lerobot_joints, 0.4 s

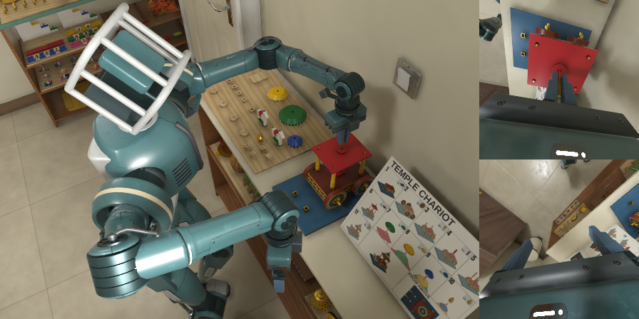R joints -22 135 28 113 -52 74 -143, 392 -277 345, 0 0 -100, 0 100 0, 110. L joints 91 33 -85 76 89 -96 -14, 552 192 250, 0 1 -100, 84 54 0, 7. Torso joints 445. Base. Camera 432 -731 1238, -14 64 -76, 99 11 -9
{"right_j1.pos": -22.0, "right_j2.pos": 135.0, "right_j3.pos": 28.2, "right_j4.pos": 113.0, "right_j5.pos": -51.7, "right_j6.pos": 74.1, "right_j7.pos": -142.6, "right_grip.pos": 100, "left_j1.pos": 91.2, "left_j2.pos": 32.9, "left_j3.pos": -84.9, "left_j4.pos": 76.0, "left_j5.pos": 89.3, "left_j6.pos": -96.1, "left_j7.pos": -14.0, "left_grip.pos": 6, "t1.pos": 445.5, "forward.pos": 0.0, "left.pos": 0.0, "turn_left.pos": 0.0}

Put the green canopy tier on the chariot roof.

{"right_j1.pos": -22.0, "right_j2.pos": 135.0, "right_j3.pos": 28.2, "right_j4.pos": 113.0, "right_j5.pos": -51.7, "right_j6.pos": 74.1, "right_j7.pos": -142.6, "right_grip.pos": 100, "left_j1.pos": 91.1, "left_j2.pos": 32.9, "left_j3.pos": -84.9, "left_j4.pos": 76.1, "left_j5.pos": 89.3, "left_j6.pos": -96.0, "left_j7.pos": -14.0, "left_grip.pos": 20, "t1.pos": 445.4, "forward.pos": 0.1, "left.pos": 0.0, "turn_left.pos": 0.0}
